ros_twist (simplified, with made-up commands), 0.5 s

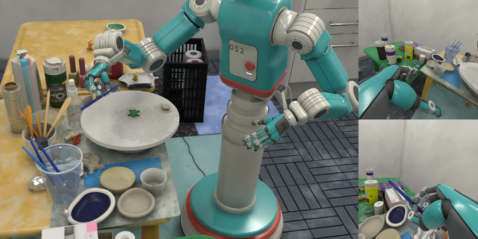R 501 -163 225, 35 66 -66, 93 -22 28, 0, tips 12 24 72, 14 34 73, 5 29 41, -6 28 38, -14 27 34. L 315 146 152, 17 -83 -53, -97 -22 4, 63, tips 10 8 81, 14 -69 82, 3 -70 83, -8 -70 80, -19 -69 68. Camera 1139 474 793, -68 -45 -58, -57 82 4

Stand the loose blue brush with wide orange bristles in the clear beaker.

right_twist: {linear: {x: 0.208, y: 0.047, z: 0.065}, angular: {x: 0.66, y: -0.13, z: -0.42}}
right_gripper: {position: 0.000}
right_thumb: {thumb_x: 0.002, thumb_y: 0.001, thumb_z: -0.001}
right_index: {index_x: -0.002, index_y: 0.002, index_z: 0.002}
right_middle: {middle_x: 0.000, middle_y: 0.000, middle_z: 0.000}
right_ring: {ring_x: 0.000, ring_y: 0.000, ring_z: 0.000}
right_little: {little_x: 0.000, little_y: 0.000, little_z: 0.000}
left_twist: {linear: {x: 0.000, y: 0.000, z: 0.000}, angular: {x: 0.00, y: 0.00, z: 0.00}}
left_gripper: {position: 0.063}
left_thumb: {thumb_x: 0.000, thumb_y: 0.000, thumb_z: 0.000}
left_index: {index_x: 0.000, index_y: 0.000, index_z: 0.000}
left_middle: {middle_x: 0.000, middle_y: 0.000, middle_z: 0.000}
left_ring: {ring_x: 0.000, ring_y: 0.000, ring_z: 0.000}
left_little: {little_x: 0.000, little_y: 0.000, little_z: 0.000}
